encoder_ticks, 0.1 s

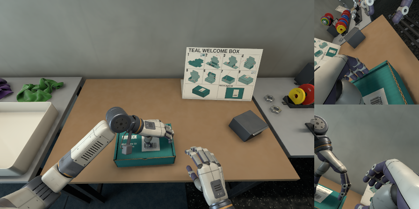R joints -28 44 -43 138 -90 -36 107, 331 -79 175, 72 41 -56, 58 9 81, 46, tips 14 17 124, 21 77 125, 4 77 125, -12 77 121, -28 80 109. L joints 17 26 -33 115 58 -70 -31, 426 28 102, 4 -18 -98, -26 95 -19, 70, tips 15 -4 124, 21 -89 125, 4 -89 125, -12 -90 122, -28 -91 109. Torso joints 742. Base. Head 6 48. Camera 128 8 672, 67 7 -74, 10 -99 0
1731,2544,1555,3613,1023,1641,3264,46,14,17,124,21,77,125,4,77,125,-12,77,121,-28,80,109,2239,2346,1669,3355,2712,1246,1692,70,15,-4,124,21,-89,125,4,-89,125,-12,-90,122,-28,-91,109,742,0,0,2048,2115,2595

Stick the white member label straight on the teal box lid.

1731,2544,1555,3613,1024,1641,3263,45,15,16,124,21,77,125,4,77,125,-12,78,121,-28,80,109,2246,2346,1671,3357,2716,1240,1697,70,15,-4,125,21,-89,125,4,-88,125,-12,-90,122,-27,-91,108,742,0,0,2048,2116,2595
